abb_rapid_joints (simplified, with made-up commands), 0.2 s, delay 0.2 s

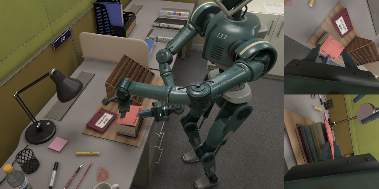R joints 56 -7 -119 70 -12 -99 37, 498 33 115, 96 -21 -16, 15 -9 99, 13. L joints 85 20 -93 59 -78 67 -145, 606 76 229, 8 -34 -94, -3 -94 33, 70. Torso joints 467. Base. Camera 703 883 1047, -18 -72 -67, -96 26 -2
T_ROB_R: MoveAbsJ [55.8,-6.8,-119.4,70.0,-11.5,-98.8,36.9], v10, fine, tool0;
T_ROB_R: g_MoveTo 13.1;
T_ROB_L: MoveAbsJ [84.5,20.3,-93.4,59.2,-78.5,67.2,-145.3], v10, fine, tool0;
T_ROB_L: g_MoveTo 70.0;
Set_torso [467.2];
Set_base [0.0,0.0,0.0];

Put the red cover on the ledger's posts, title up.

T_ROB_R: MoveAbsJ [63.6,3.4,-119.1,94.4,-8.1,-99.1,32.7], v500, fine, tool0;
T_ROB_R: g_MoveTo 53.1;
Set_base [-0.1,0.2,0.0];
